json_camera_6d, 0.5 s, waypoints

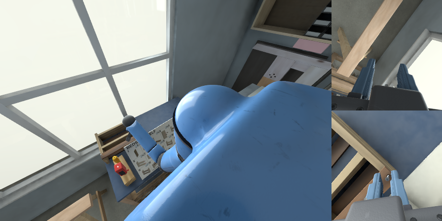R -222 170 867, 0 47 88, 100 2 -1, 17. L -831 493 325, -27 64 72, -86 -50 12, 42. Base. Head -55 47. Camera 1761, 0 -68 -73
{"right": {"position": [-0.222, 0.170, 0.867], "rotation": [0.022, -0.883, 0.469, 1.000, 0.018, -0.013], "gripper": 0.017}, "left": {"position": [-0.831, 0.493, 0.325], "rotation": [-0.437, 0.587, -0.681, -0.858, -0.500, 0.120], "gripper": 0.042}, "base": [0.000, 0.000, 0.000], "head": [-0.964, 0.822]}

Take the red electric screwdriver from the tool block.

{"right": {"position": [-0.218, 0.158, 0.864], "rotation": [0.041, -0.890, 0.454, 0.999, 0.036, -0.019], "gripper": 0.018}, "left": {"position": [-0.825, 0.490, 0.332], "rotation": [-0.440, 0.596, -0.671, -0.852, -0.512, 0.104], "gripper": 0.066}, "base": [0.000, 0.000, 0.000], "head": [-0.962, 0.822]}
